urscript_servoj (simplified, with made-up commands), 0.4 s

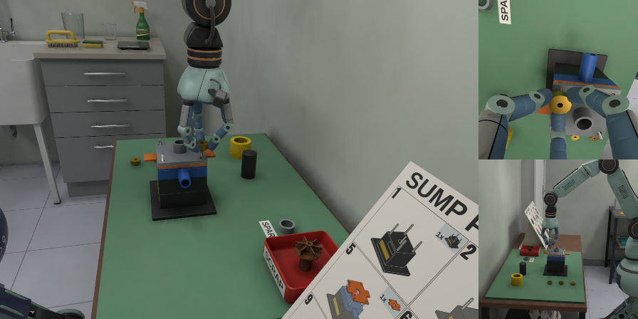R joints 0 14 106 1 50 -157, 439 -1 161, 0 1 -100, -92 40 1, 19, tips 0 -16 146, 16 9 146, -16 9 146. Torso joints 235. Base. Camera 331 -611 435, 26 86 -45, 96 -26 6
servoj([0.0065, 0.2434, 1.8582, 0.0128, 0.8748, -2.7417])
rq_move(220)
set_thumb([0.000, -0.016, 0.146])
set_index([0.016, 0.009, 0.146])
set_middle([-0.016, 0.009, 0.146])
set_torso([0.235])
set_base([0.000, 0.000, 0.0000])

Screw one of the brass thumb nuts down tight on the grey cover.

servoj([0.0052, 0.2555, 1.8691, 0.0125, 0.8515, -2.7400])
rq_move(246)
set_thumb([0.000, -0.005, 0.141])
set_index([0.002, 0.002, 0.139])
set_middle([-0.003, 0.003, 0.140])
